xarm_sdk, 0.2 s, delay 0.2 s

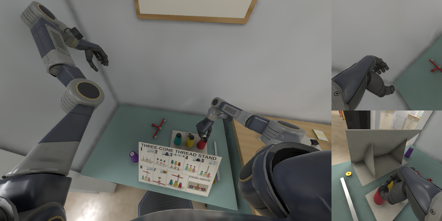R 366 -310 151, -37 -11 -92, -26 97 -1, 8, tips 16 28 124, 16 57 125, 7 45 63, -10 43 56, -22 42 51. L 695 232 517, -6 -2 -100, -83 55 3, 50, tips 15 -15 124, 21 -79 126, 4 -79 125, -12 -80 122, -27 -82 109. Base. Camera 107 -12 822, 61 -10 -78, -16 -99 0
right.set_servo_cartesian([365.7, -309.5, 151.3, -179.4, -22.5, -165.3])
right.set_gripper_position(74)
right.move_thumb(15.9, 28.1, 124.1)
right.move_index(16.3, 57.3, 124.6)
right.move_middle(6.6, 45.4, 62.8)
right.move_ring(-10.5, 43.2, 55.6)
right.move_little(-22.0, 41.6, 50.9)
left.set_servo_cartesian([694.8, 232.3, 516.6, 178.1, -2.9, -123.5])
left.set_gripper_position(440)
left.move_thumb(15.0, -14.6, 124.3)
left.move_index(21.0, -79.3, 125.5)
left.move_middle(4.2, -79.3, 125.2)
left.move_ring(-12.4, -80.0, 121.6)
left.move_little(-27.4, -82.2, 109.4)
base.move(0.0, 0.0, 0.0)

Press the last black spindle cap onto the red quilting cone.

right.set_servo_cartesian([366.0, -311.8, 154.9, -179.1, -22.4, -165.5])
right.set_gripper_position(0)
right.move_thumb(16.1, 40.0, 121.5)
right.move_index(17.4, 48.0, 121.6)
right.move_middle(6.5, 45.4, 62.7)
right.move_ring(-10.2, 42.6, 55.8)
right.move_little(-21.5, 41.5, 51.0)
left.set_servo_cartesian([696.2, 230.7, 516.7, 178.0, -2.9, -123.5])
left.set_gripper_position(442)
left.move_thumb(15.1, -14.3, 124.4)
left.move_index(20.9, -79.1, 125.5)
left.move_middle(4.1, -79.5, 125.4)
left.move_ring(-12.5, -79.6, 121.6)
base.move(-0.1, 0.0, 0.0)
